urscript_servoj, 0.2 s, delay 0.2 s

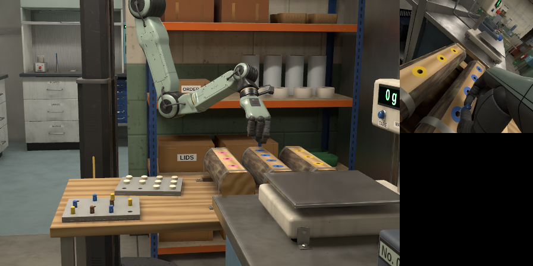R joints 32 12 108 -26 -93 38, 496 -346 938, -1 0 -100, 22 -98 0, 0, tips 22 41 128, 25 67 131, 8 53 78, -13 50 69. Torso joints 705. Base. Camera 294 -2102 1302, 0 98 -18, 100 0 1
servoj([0.5539, 0.2156, 1.8802, -0.4515, -1.6167, 0.6596])
rq_move(254)
set_thumb([0.022, 0.041, 0.128])
set_index([0.025, 0.067, 0.131])
set_middle([0.008, 0.053, 0.078])
set_ring([-0.013, 0.050, 0.069])
set_torso([0.705])
set_base([0.000, 0.000, 0.0000])

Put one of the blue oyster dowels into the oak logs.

servoj([0.5505, 0.2096, 1.8750, -0.4510, -1.6027, 0.6722])
set_thumb([0.023, 0.044, 0.127])
set_index([0.026, 0.064, 0.129])
set_base([0.000, 0.000, 0.0001])
